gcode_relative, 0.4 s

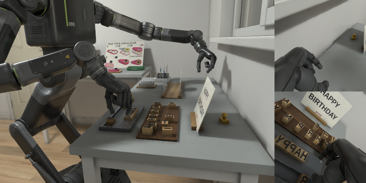R 356 -173 61, 0 0 -100, 98 18 0, 23, tips 14 21 124, 14 74 126, 6 43 72, -9 40 63, -21 39 57. L 584 320 132, -18 -48 -86, -94 35 0, 19, tips 15 -23 124, 15 -70 125, 6 -44 75, -10 -40 66, -21 -39 60. Base. Camera 674 -733 292, -39 88 -25, 92 40 -4

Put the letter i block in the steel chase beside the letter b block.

T1 G91 G1 X86.3 Y-7.8 Z-3.4 A0.0 B0.0 C0.0 S22.7
T1 M100 (ring) -1.0 0.0 2.1
T2 G91 G1 X0.8 Y0.0 Z-0.5 A0.0 B0.0 C0.0 S19.0
